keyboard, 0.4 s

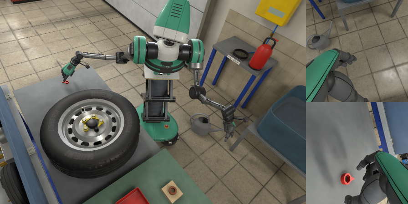R -567 1137 1217, -37 91 16, -41 0 -91, 42, tips 15 8 124, 15 86 125, 7 44 74, -10 40 66, -22 39 59. L 610 1053 686, -5 83 -56, -65 -45 -61, 96, tips 15 12 123, 21 -106 124, 4 -106 125, -13 -107 122, -28 -104 102. Base. Camera 1185, 8 74 67, 99 -11 0

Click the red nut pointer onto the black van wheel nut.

R> d1 f1 w1 x1
